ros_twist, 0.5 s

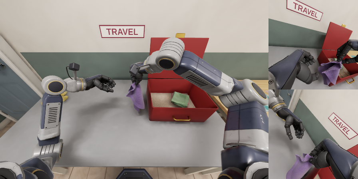R 489 -4 1122, 14 10 -98, 81 56 18, 1, tips 14 36 125, 21 51 126, 3 53 126, -13 47 121, -28 49 110. L 490 122 1086, -1 -82 -57, -100 1 0, 36, tips 15 -21 124, 21 -72 125, 4 -73 125, -12 -73 121, -27 -75 109. Base. Head 0 42. Camera 117 1 1406, 74 0 -67, 0 -100 0

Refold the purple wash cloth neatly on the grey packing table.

right_twist: {linear: {x: 0.000, y: 0.000, z: 0.000}, angular: {x: 0.00, y: 0.00, z: 0.00}}
right_gripper: {position: 0.000}
right_thumb: {thumb_x: 0.000, thumb_y: 0.000, thumb_z: 0.000}
right_index: {index_x: 0.000, index_y: 0.000, index_z: 0.000}
right_middle: {middle_x: 0.000, middle_y: 0.000, middle_z: 0.000}
right_ring: {ring_x: 0.000, ring_y: 0.000, ring_z: 0.000}
right_little: {little_x: 0.000, little_y: 0.000, little_z: 0.000}
left_twist: {linear: {x: -0.003, y: -0.064, z: -0.038}, angular: {x: -0.11, y: 0.00, z: -0.21}}
left_gripper: {position: 0.036}
left_thumb: {thumb_x: 0.000, thumb_y: 0.000, thumb_z: 0.000}
left_index: {index_x: 0.000, index_y: 0.000, index_z: 0.000}
left_middle: {middle_x: 0.000, middle_y: 0.000, middle_z: 0.000}
left_ring: {ring_x: 0.000, ring_y: 0.000, ring_z: 0.000}
left_little: {little_x: 0.000, little_y: 0.000, little_z: 0.000}
cmd_vel: {linear: {x: 0.000, y: 0.000}, angular: {z: 0.000}}
head: {pan: 0.00, tilt: 0.00}
